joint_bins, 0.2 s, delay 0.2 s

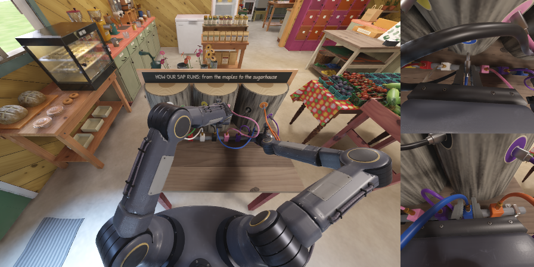R joints 54 57 41 101 4 -28 116, 628 -353 103, 87 0 -50, 0 -100 0, 19. L joints -37 64 -5 66 -43 43 59, 625 -105 177, 51 0 -86, -1 -100 -1, 14. Torso joints 563. Base. Head 0 50. Camera 51 -3 772, 64 0 -77, 0 -100 0

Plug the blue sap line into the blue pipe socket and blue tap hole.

128 128 128 128 128 128 128 0 128 128 128 128 128 128 128 0 128 128 128 128 128 128
